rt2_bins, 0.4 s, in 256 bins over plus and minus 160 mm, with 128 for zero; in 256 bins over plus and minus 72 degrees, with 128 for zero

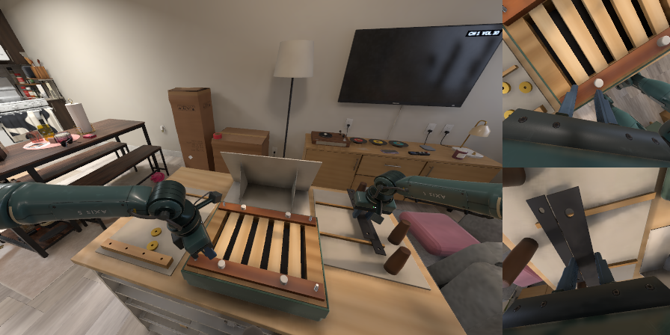R 577 -417 92, 28 -7 -96, 25 97 0, 31. L 396 118 158, 14 -23 -96, -85 -53 0, 31. Base. Camera 119 0 583, 86 1 -52, 1 -100 0

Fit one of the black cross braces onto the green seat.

0 128 127 203 128 128 128 254 158 194 144 133 131 128 139 128 128 128
